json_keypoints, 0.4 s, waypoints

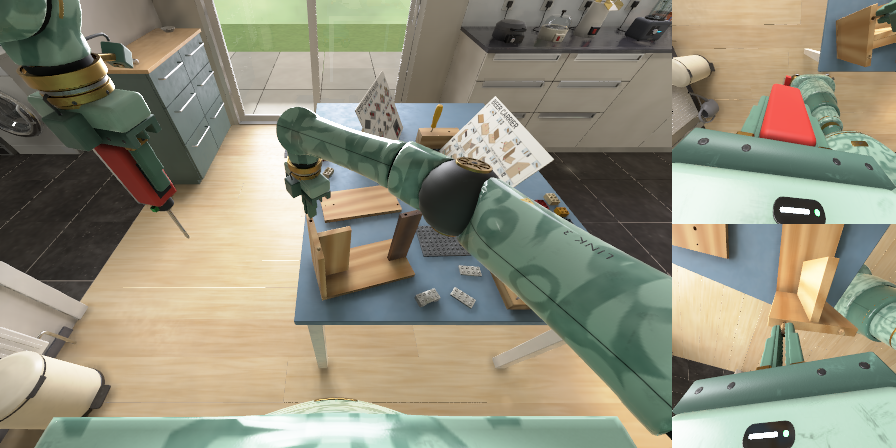R 528 61 261, 0 0 -100, -81 -59 -1, 6. L 401 282 468, 1 2 -100, -24 -97 -2, 42. Base. Head 0 50. Camera 109 0 710, 64 0 -77, 0 -100 0
{"right": {"points": [527.8, 61.0, 381.0, 538.9, 69.1, 261.1, 517.9, 53.7, 260.9]}, "left": {"points": [400.3, 280.0, 587.6, 394.1, 252.1, 467.0, 408.7, 312.2, 468.2]}, "base": [0.0, 0.0, 0.000], "head": [-0.001, 0.874]}

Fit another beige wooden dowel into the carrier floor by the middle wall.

{"right": {"points": [526.9, 59.0, 375.0, 534.5, 67.3, 255.1, 518.3, 55.5, 254.9]}, "left": {"points": [400.0, 279.8, 588.9, 394.9, 257.1, 468.3, 407.8, 307.3, 469.5]}, "base": [0.2, 0.5, -0.001]}
